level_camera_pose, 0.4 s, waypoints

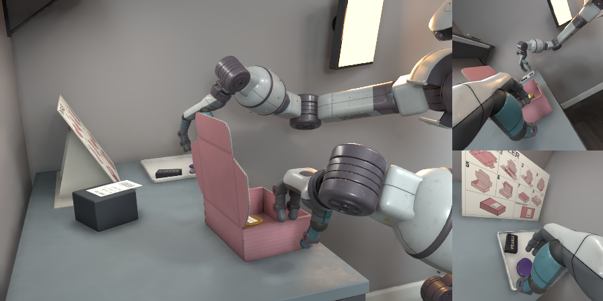R -101 329 1512, -1 100 0, -88 -1 48, 69, tips 22 13 153, 30 102 155, 5 103 155. L 116 354 879, -17 89 42, 32 46 -83, 49, tips 22 -23 153, 30 -93 154, 6 -93 154. Base. Camera 1283, -1 22 97, 100 5 0
R475582628499600500412499548069t500500500i500500500m500500500 L529588470483589542532546417049t500500500i500500500m500500500 B500500500

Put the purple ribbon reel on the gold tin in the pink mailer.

R470588637500600501417500556069 L529591470484590540531543415034t499500500i501511498m500498500
